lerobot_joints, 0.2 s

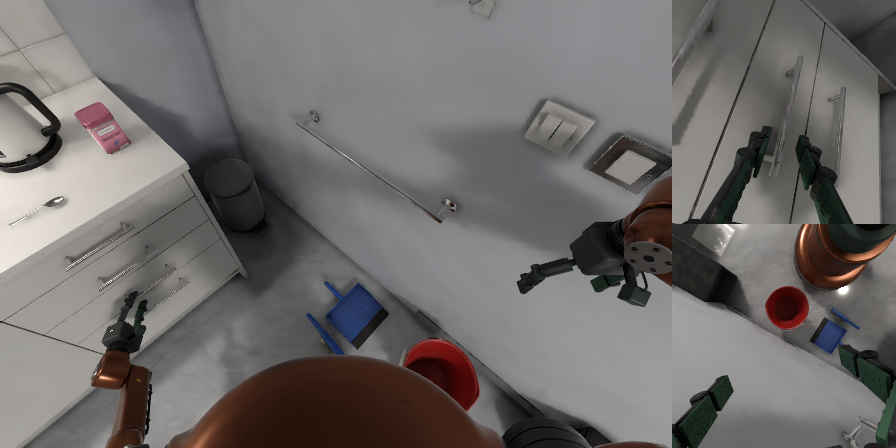R joints 127 121 -107 139 109 -92 41, 372 -449 518, 0 1 -100, -1 100 1, 138. L joints 2 27 11 47 -20 24 148, 526 684 45, 91 19 -36, -30 -29 -91, 38. Torso joints 310. Camera 143 -1 1119, 54 -1 -84, -2 -100 0
{"right_j1.pos": 127.0, "right_j2.pos": 121.0, "right_j3.pos": -107.1, "right_j4.pos": 139.4, "right_j5.pos": 108.6, "right_j6.pos": -92.3, "right_j7.pos": 40.8, "right_grip.pos": 100, "left_j1.pos": 1.8, "left_j2.pos": 27.5, "left_j3.pos": 11.4, "left_j4.pos": 47.4, "left_j5.pos": -20.0, "left_j6.pos": 23.7, "left_j7.pos": 148.3, "left_grip.pos": 28, "t1.pos": 309.9}

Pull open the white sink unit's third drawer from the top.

{"right_j1.pos": 127.0, "right_j2.pos": 121.0, "right_j3.pos": -107.1, "right_j4.pos": 139.4, "right_j5.pos": 108.6, "right_j6.pos": -92.4, "right_j7.pos": 40.8, "right_grip.pos": 100, "left_j1.pos": 6.3, "left_j2.pos": 28.0, "left_j3.pos": 10.7, "left_j4.pos": 41.1, "left_j5.pos": -18.7, "left_j6.pos": 25.0, "left_j7.pos": 146.6, "left_grip.pos": 28, "t1.pos": 310.0}
